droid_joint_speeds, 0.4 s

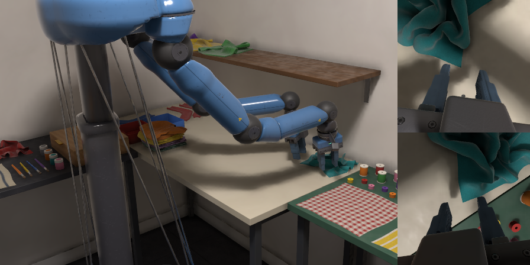R joints -4 34 63 6 -86 -78, 673 -148 53, 18 12 -98, 98 -15 16, 40. L joints -23 35 61 -4 -84 -37, 639 -9 52, 21 -1 -98, -85 -50 -18, 41. Torso joints 646. Base. Camera -301 -1428 766, 32 88 -34, 93 -36 -5

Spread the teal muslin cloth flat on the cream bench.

[-0.02, 0.19, -0.34, 0.00, 0.16, 0.00, 0.57, 0.05, 0.18, -0.33, 0.01, 0.16, -0.04, 0.57, 0.000, 0.000, 0.000, 0.000]
